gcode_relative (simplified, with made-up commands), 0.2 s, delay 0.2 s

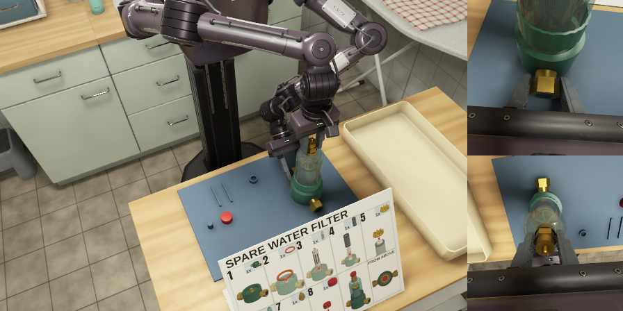R 527 67 230, 0 0 -100, -1 -100 0, 31. L 465 68 28, 77 1 -64, 1 -100 0, 40. Base. Camera 1099 -322 1046, -60 19 -78, 38 92 -7

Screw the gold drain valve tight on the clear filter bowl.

T1 G91 G1 X0.6 Y-0.7 Z-0.1 A0.0 B-0.1 C-23.9 S19.3
T2 G91 G1 X0.0 Y0.0 Z0.0 A0.0 B0.0 C0.0 S31.7
